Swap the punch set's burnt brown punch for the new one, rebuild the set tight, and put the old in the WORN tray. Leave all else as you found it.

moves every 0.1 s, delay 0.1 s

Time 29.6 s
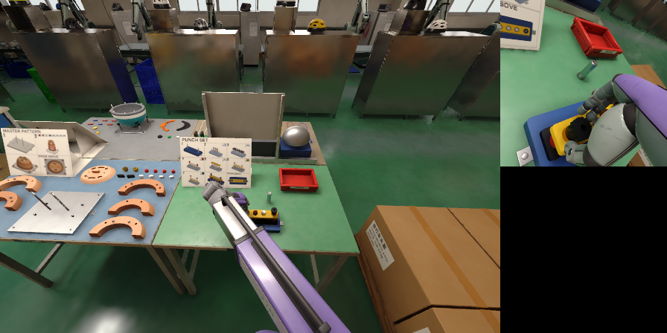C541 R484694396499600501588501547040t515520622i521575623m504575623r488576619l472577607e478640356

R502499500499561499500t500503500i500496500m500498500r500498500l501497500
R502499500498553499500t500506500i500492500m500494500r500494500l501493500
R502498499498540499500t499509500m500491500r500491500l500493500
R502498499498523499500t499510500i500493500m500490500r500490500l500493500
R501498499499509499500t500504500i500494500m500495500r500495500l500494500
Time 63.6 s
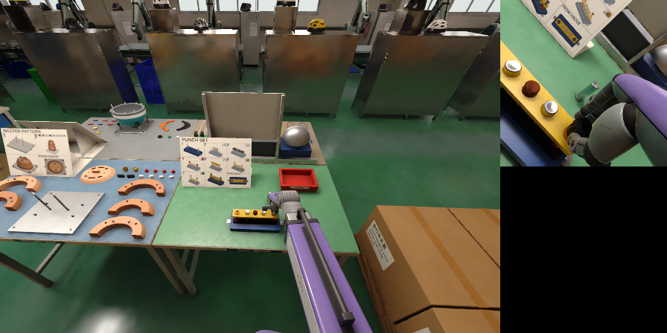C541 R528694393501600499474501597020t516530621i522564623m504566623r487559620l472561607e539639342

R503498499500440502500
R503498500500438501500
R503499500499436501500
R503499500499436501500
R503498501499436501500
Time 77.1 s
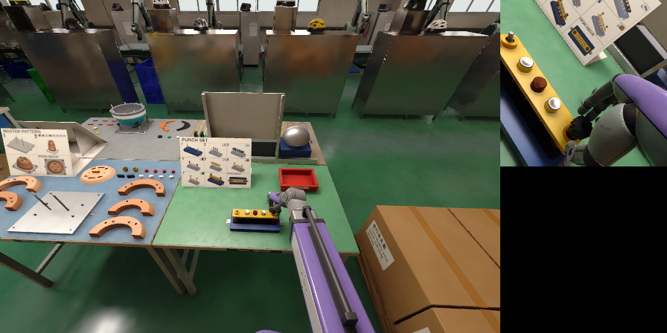C541 R529694393500600498484502599040t515520622i521575623m504575622r487576620l472577607e539639342

R500498501501557499500
R500498501501559499500
R501498502501560498500
R502498502501561498500
R502498501500560498500
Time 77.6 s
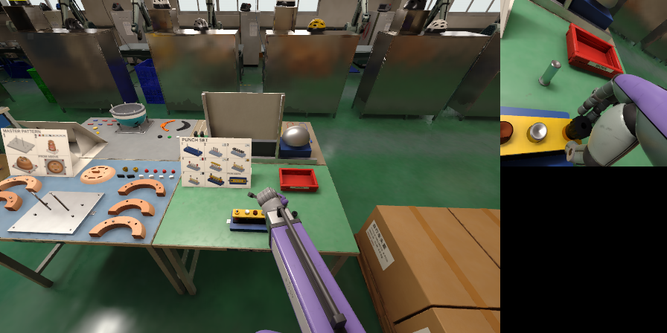C541 R529694394499600500571501570040t515520622i521575623m504575622r487576620l472577607e519639348

R501498500500561499500
R501499500500561499500
R501499500499560499500t500502500i500501501r500498500l500498500
R502498500499553499500t500505500i500497501m500496501r500494500l500495500
R502498500499542499500t500509500i500494500m500493500r500491500l500491500
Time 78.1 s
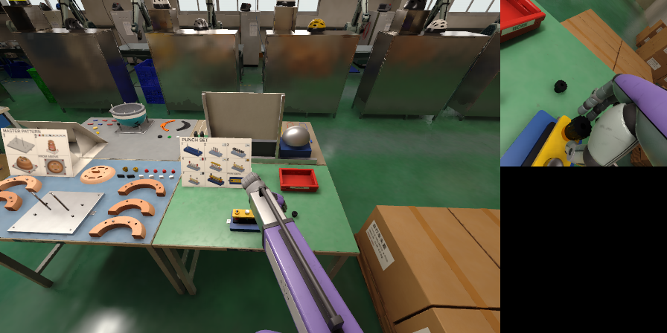C541 R529693394500600501598501482037t515522622i521575623m504574623r487574620l472575607e509640371

R501498500499526500500t500510500i500491500m500490500r500494500l500492500
R501499500499512500500t500504500i500491500m500495500r500494500l500493500
Rt500499499i500493499m500495500r500495500
R501499499t501506498i500496499m501499499r500494500l500496500
Rt502513496i500495499m501498499
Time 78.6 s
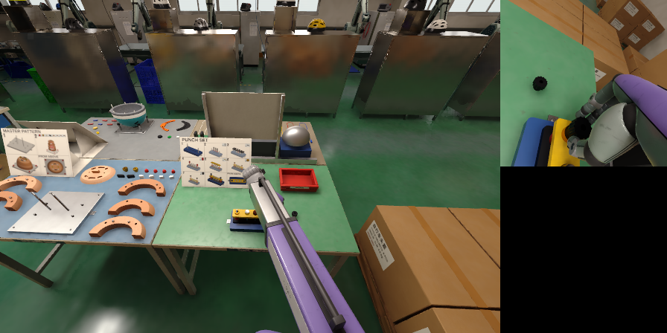C541 R530693394500600500591500459024t514527622i521566623m504566623r487564620l472565607e510640378

R500499499500491500500t502515496i500495499
R500499499500473500500i500494499m500496499
R500499499500455500500i499493499
R500498498500443500500t500513495i499492498m500495498
R500498498500439500500t499515495i499491498m500495498
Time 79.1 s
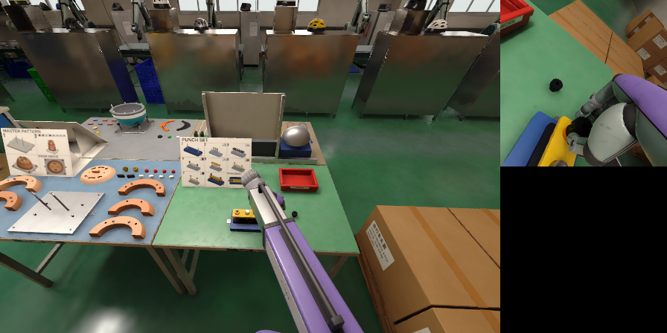C541 R529693394500600500600500497021t517530622i521565623m504567623r487561620l472563607e509640370

R500498498501436500500t499517494m500494498
R500498498501437500500i500491498
R501498497501436500500
R501498497501438500500t499516494
R502498498501441501500
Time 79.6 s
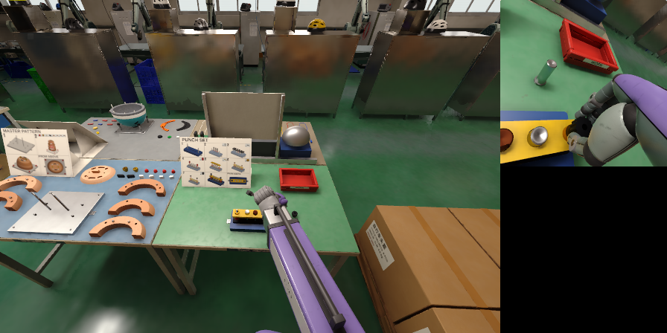C541 R529693394500600499554501584020t517531621i521565623m503566623r487561620l472563607e521639347

R502498498501443501500
R502498498501445501500
R502498499501445501500t498515495m501494498
R502498499501442501500
R503498499501440502500
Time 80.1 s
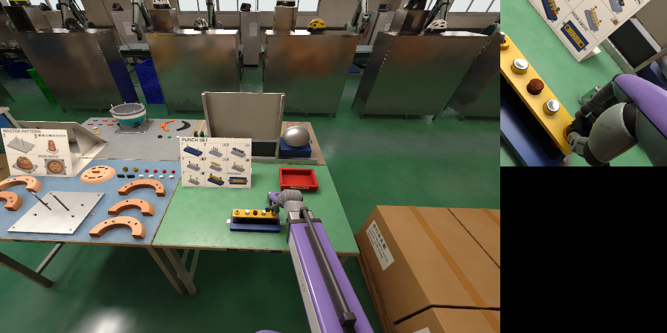C541 R529693393501600499456502590020t516531621i521565623m504567623r487561620l472563607e544639345

R503499500500438502500
R502499500500437502500
R502499500500436501500
R502499500500436501500
R502498501499436501500
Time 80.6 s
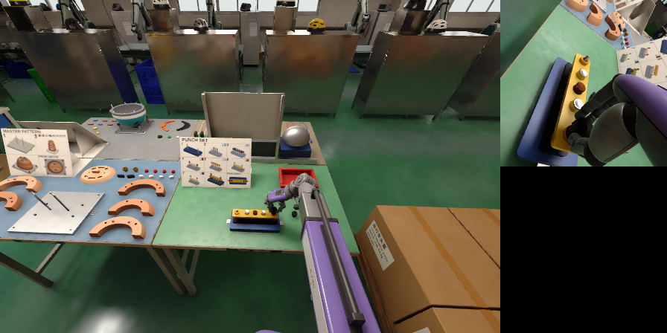C541 R529693393501600501400501509020t515531621i522564623m504567623r487561620l472563607e555639369

R501498501499437501500
R501498501499445500500
R500499501499458500500
R500498500499475500500
R500496500499488500500
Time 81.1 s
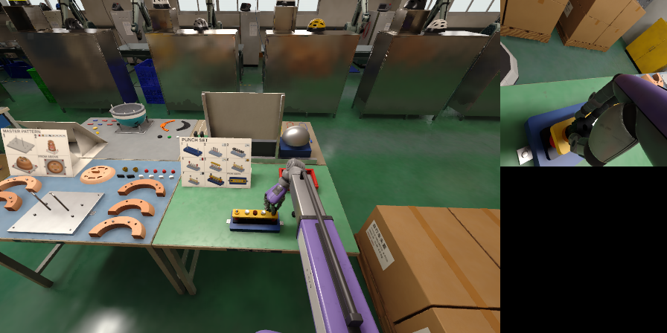C541 R530693393500600500423500436020t515531621i522564623m504567623r487561620l472563607e548640388

hold
Rm501492497
hold
hold
R500493499
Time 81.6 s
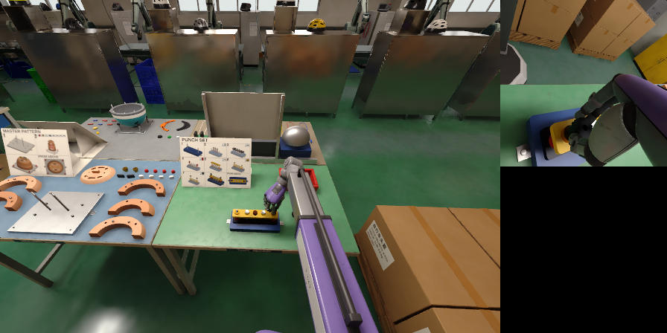C541 R530692393500600500425500433020t515531621i522564623m505567623r487561620l472563607e548639389

R501489499
R507488500500502500500
R516493501500505500500t500510497i499495499m500493497
R530502503500510500500
R542509505500516500500t501511497
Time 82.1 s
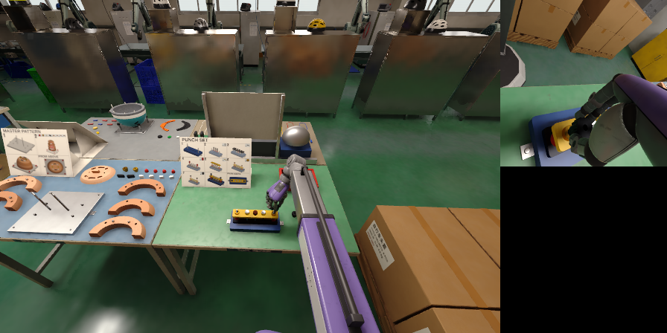C541 R533689394500600500423500436021t514530621i521565623m504567623r487561620l472563607e550636389

R552515506500523500500t502513496i499493499
R555517507500528500500t502515495m500492497
R557520507501532500500t502516495i500492498
R557520507501533500500
R557521507501534500500
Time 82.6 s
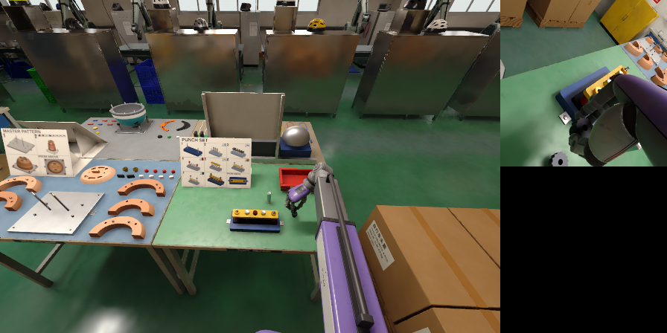C541 R557698397500600499404500474020t515531622i521564623m504567622r487561620l472563607e575643385

R556522507500534500500
R554522507500531499500
R553522506500528499500
R545521505501522499500
R535518504501516499500
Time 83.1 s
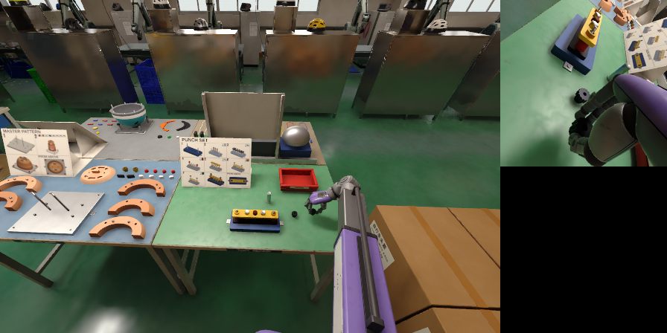C541 R585710401499600499404499527020t515531622i522564623m504567622r487561620l472563607e604654375

R520516502501508499500
R510514501501504499500
R503511500
R501508499t501511496i499494499m501494498
R500504499t500504499i500498500m500498500
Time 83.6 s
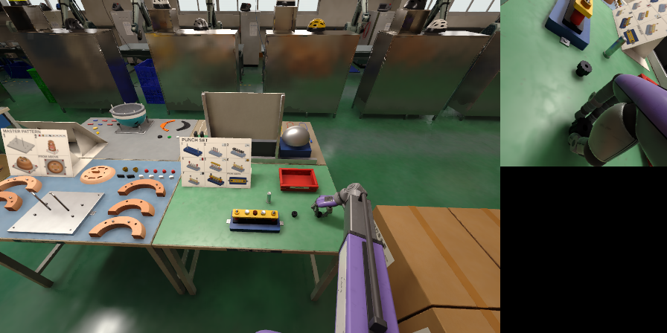C541 R591716402500600500406500535020t515531622i522565623m504567622r487561620l472563607e608660374

R500502499t500499500i500501500m500501500
Rr500501500l500501500
Rt500499500i500501500m500501500r500502500l500502500
Ri500501500m500501500
Rt500497500i500503500m500503500r500504500l500504500
Rt500492500i500507500m500507500r500508500l500509500
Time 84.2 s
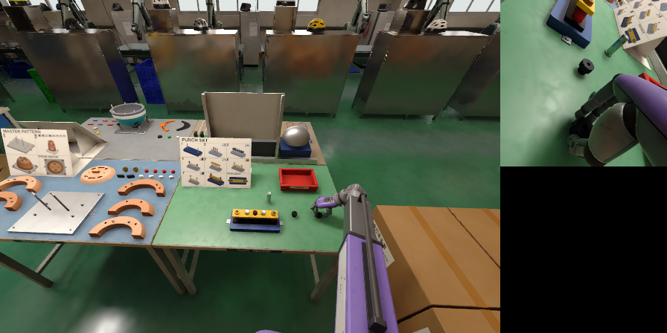C541 R591717402500600500406500535024t515529622i522566623m504569623r487563620l472565607e608660374

Rt500491500i500507500m500507500r500512500l500510500
Rt500494500i499506500m500504500
Rm501500500
Rm500499500l500502500
hold
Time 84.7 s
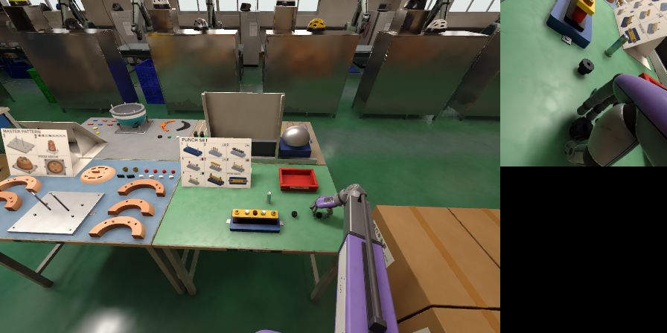C541 R591717402500600500406500535040t515520622i521575623m504575623r487575620l472576607e608660374

R500494499
R500488499m500501500r500501500l500501500
R497477499500501500500t500496500i500504500m500504500r500504500l500504499
R492469499500502500500t500493500i500508500m500508500r500508500l500507498
R478464497499506500500t500491500i500509500m500509500r500509500l500509498
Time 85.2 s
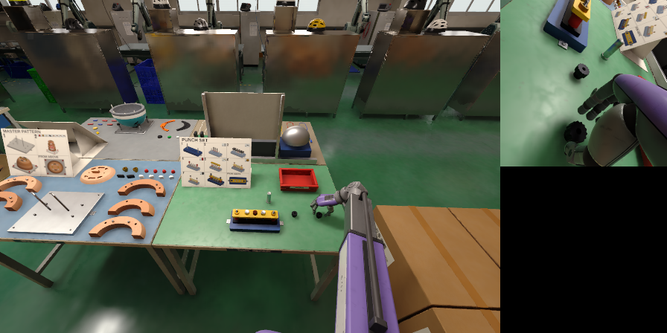C541 R590712402500600500407500536044t515518622i521577623m504577623r487578620l472579607e607657374

R464465496499510501500
R452471495500515501500
R446477495500520501500
R444482494500524501500
R443485494500526501500
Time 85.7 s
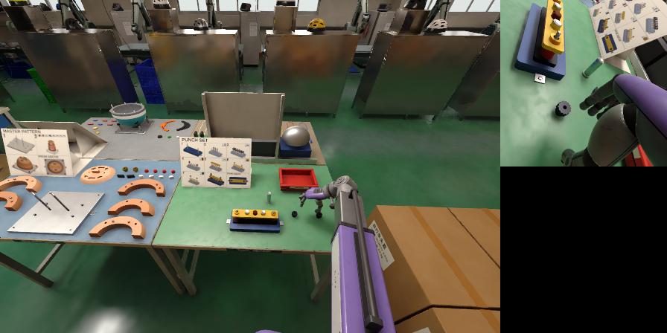C541 R571698401500600499417500556059t515510622i521585623m504585623r487585620l472587605e591644366

R442488494500526501500
R441490494500526501500
R441492494500526501500
R442494494500526501500
R442495494500526501500
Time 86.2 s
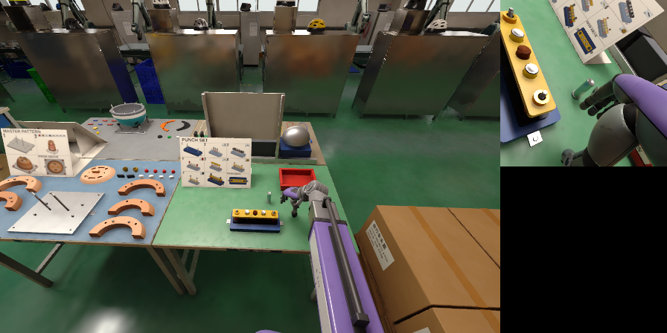C541 R543693398498600498448501586060t515510622i521585623m504585623r487585620l472587605e562639353

R441496494501526501500
R441499494501524501500
R442503494501521501500
R451510495500516501500
R461515496500511501500
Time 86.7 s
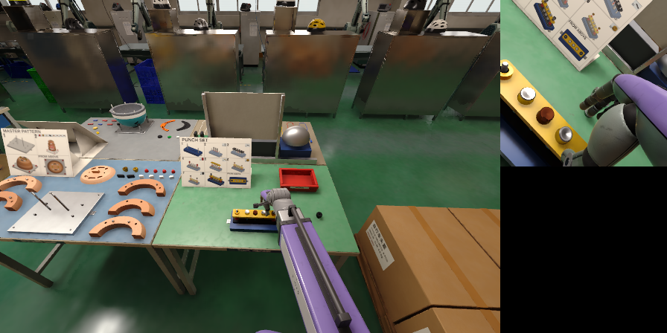C541 R515693396497600500485500599060t515510622i521585623m504585623r487585620l472587605e532638345

R477519497500506501500
R490519498500503501500t500501500m500499500l500499500
R499516499t500504500i500497500m500495500r500497500l500496501
R501511499t500508500i500493500m500492500r500493500l500493502
Rt500510500i500490500m500490500r500490500l500493502
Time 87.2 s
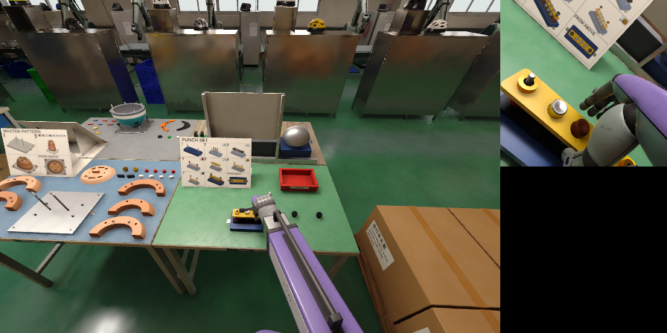C541 R507702395496600500493500600055t515512622i521583623m504582623r487584620l472584606e521645344

R501501499t500509500i500490500m500489500r500489500l501492502
Ri500496500m500495500r500495500l501496501
Rt500495500i500497500m501500500r500495500l500495501
Rt501505498i500492499m500498499r500495500l500494500
Rt501515495i500487498m500495498
